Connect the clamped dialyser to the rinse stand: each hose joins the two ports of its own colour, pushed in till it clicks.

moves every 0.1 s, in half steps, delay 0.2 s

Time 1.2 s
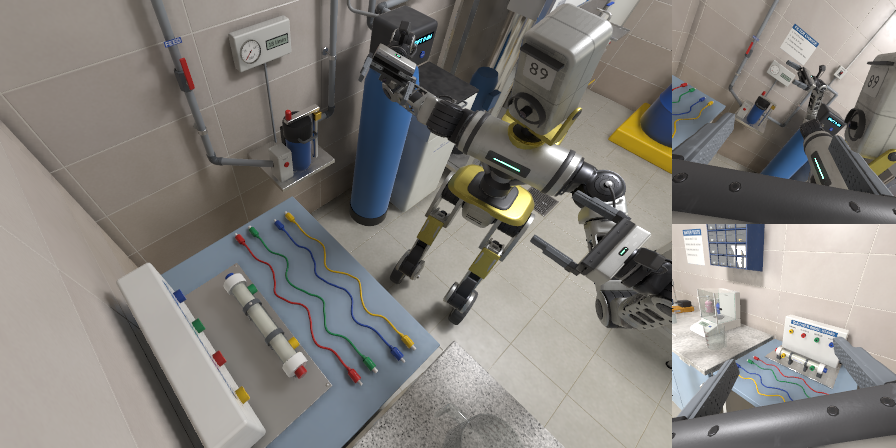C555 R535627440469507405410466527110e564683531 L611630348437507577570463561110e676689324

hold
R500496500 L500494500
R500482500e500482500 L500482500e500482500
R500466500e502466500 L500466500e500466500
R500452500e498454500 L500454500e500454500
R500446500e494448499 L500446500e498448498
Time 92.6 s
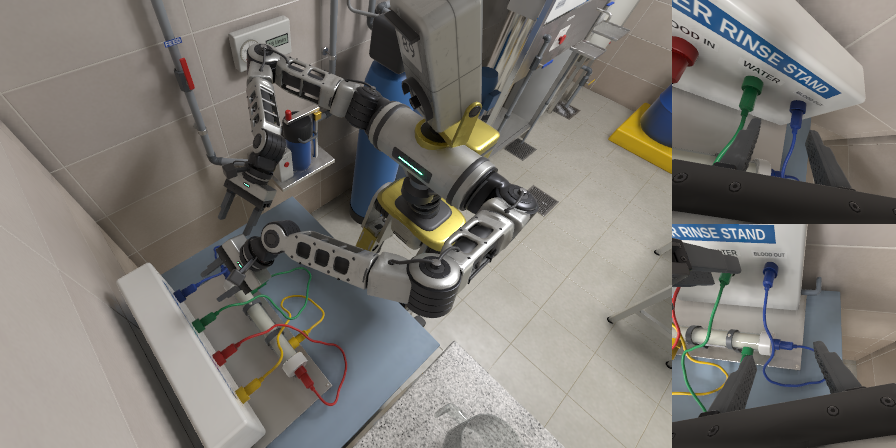C555 R445677370456572447417490555067e457631471 L443677329427566480442457569053e545631311

R521462479488526498505e494474457 L608480458480498487505
R519468481488524498500e498472457 L608482458480498487500
R517472484490520498500e500476464 L608482458478500486506
R512482490494512499500 L608480458478500486500
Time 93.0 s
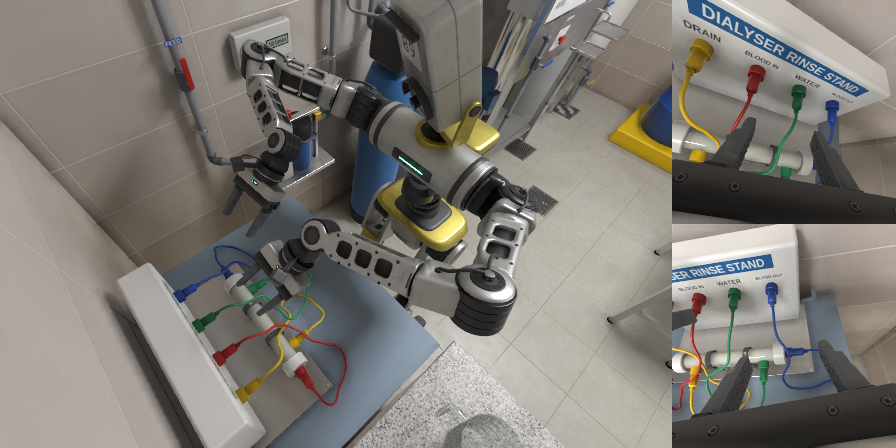C555 R450669366447568450429497570077e456625463 L465673321433568469438472574064e560622301

R507490495498506500500 L606480457480498485506e582470482
L601482461480498487500e579476486
L593484464482498487500e574482489
L569488472487498490500
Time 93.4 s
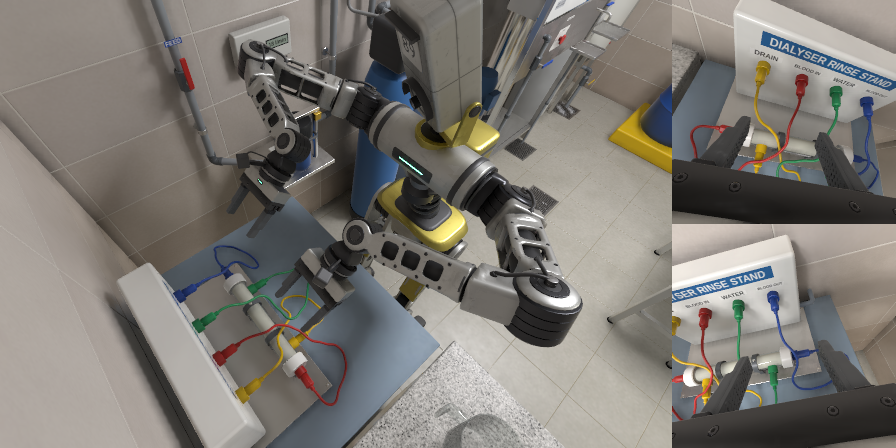C555 R452666364443567452435500576077e456622457 L488669312439568458436490576076e577616296

L543494482493498493500
L520496491
L507500497498500498500
L500500500
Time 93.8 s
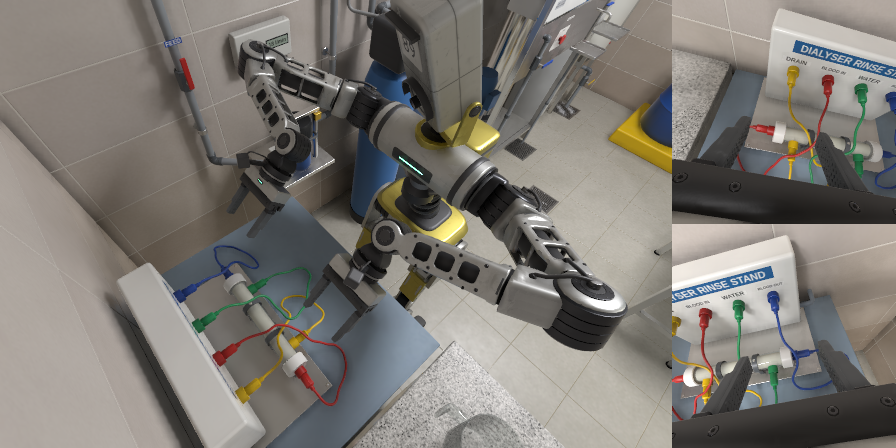C555 R452666364443567452435500576077e456622457 L500666307443567452435499576076e590614294

hold
hold
hold
hold
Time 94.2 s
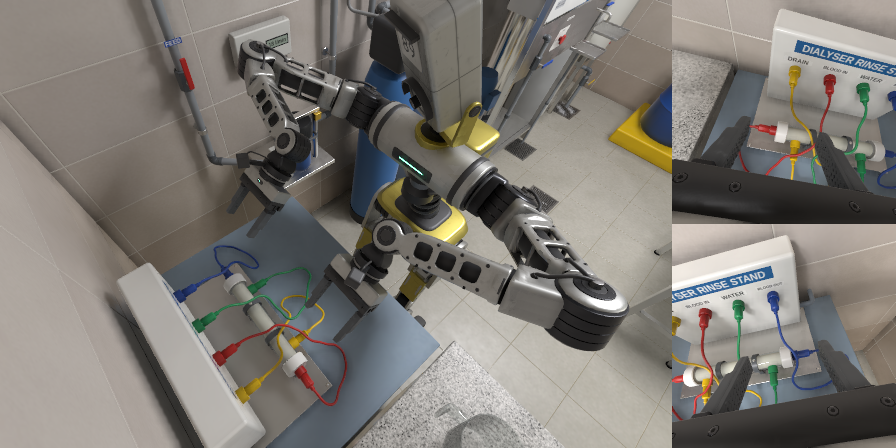C555 R452666364443567452435500576077e456622457 L501666307444567452435500576076e590614294

hold
hold
hold
hold
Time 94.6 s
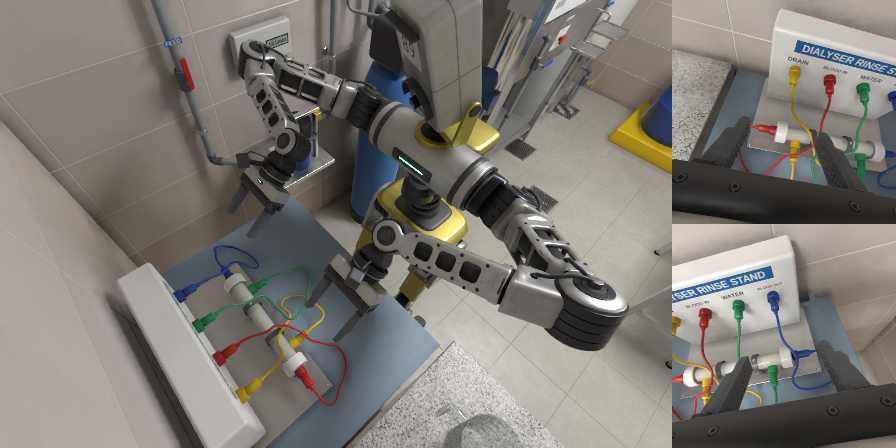C555 R452666364443567452435500576077e456622457 L501666307444567452435500576076e590613294

hold
hold
hold
hold
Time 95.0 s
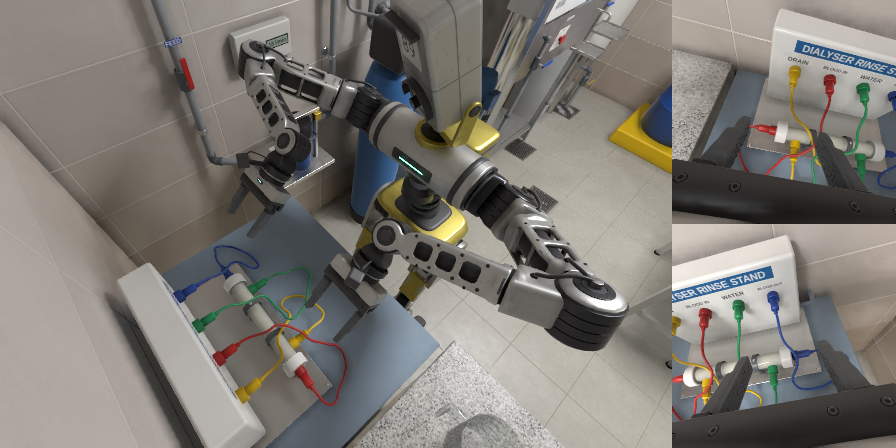C555 R452666364443567452435500576077e456622457 L501666307444567452435500576076e590613294

done
